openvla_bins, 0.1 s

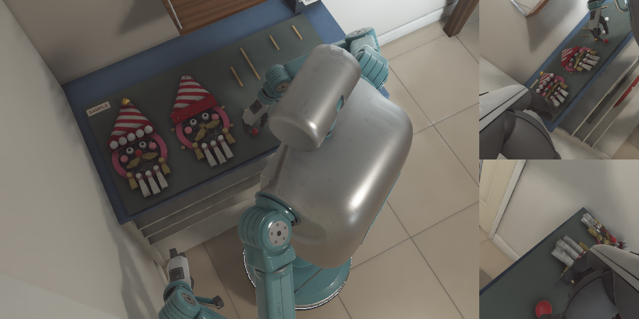R 55 -108 1671, 8 40 91, -86 50 -14, 22, tips 15 21 124, 15 73 125, 6 44 74. L -140 304 1258, 2 39 92, 29 88 -38, 96, tips 15 12 123, 21 -106 124, 4 -106 125. Base. Camera 1553, -2 -39 -92

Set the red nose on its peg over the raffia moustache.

129 128 128 143 110 125 60 128 128 128 128 128 128 128 128 128 128 128 128 128 128 128 255 128 128 128 128 128 128 128 128 128 128 128 128
